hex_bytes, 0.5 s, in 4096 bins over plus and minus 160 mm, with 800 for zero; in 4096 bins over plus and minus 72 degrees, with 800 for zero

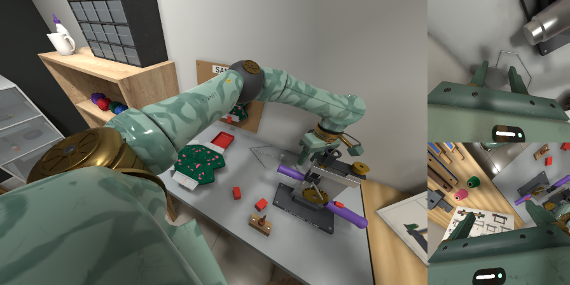R 342 139 3, 0 100 0, -54 0 84, 110. L 345 411 346, -1 100 0, -98 -1 -20, 45. Base. Head 57 43. Camera 483, 0 68 73, 100 0 0

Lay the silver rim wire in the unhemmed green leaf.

80080080080080080000060493C8067FF7FE7D797A800800800800800
